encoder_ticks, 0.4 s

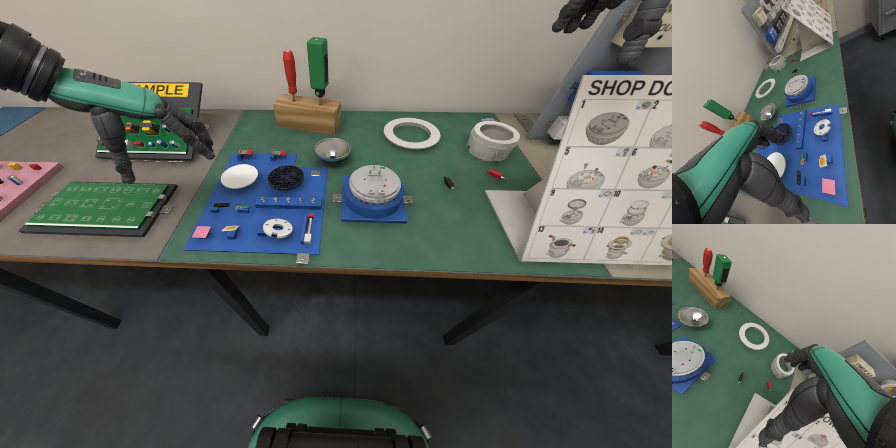R joints 143 64 -96 103 89 -85 39, 542 -274 1101, 0 0 -100, 100 0 0, 96, tips 15 -12 123, 21 106 124, 4 106 125, -13 107 122, -28 104 102. L joints 116 82 -89 110 115 -69 -30, 488 281 952, 0 -2 -100, -54 84 -2, 96, tips 15 12 123, 21 -106 124, 4 -106 125, -13 -107 122, -28 -104 102. Torso joints 153. Base. Head 3 37. Camera 191 4 1184, 62 4 -78, 4 -100 -1
3674,2778,953,3223,3063,1078,2494,96,15,-12,123,21,106,124,4,106,125,-13,107,122,-28,104,102,3372,2983,1037,3297,3360,1264,1704,96,15,12,123,21,-106,124,4,-106,125,-13,-107,122,-28,-104,102,153,0,0,2048,2077,2473

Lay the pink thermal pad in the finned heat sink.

3676,2778,954,3223,3064,1078,2494,96,15,-12,123,21,106,124,4,106,125,-13,107,122,-28,104,102,3426,2971,961,3302,3363,1283,1674,96,15,12,123,21,-106,124,4,-106,125,-13,-107,122,-28,-104,102,152,0,0,2048,2078,2472
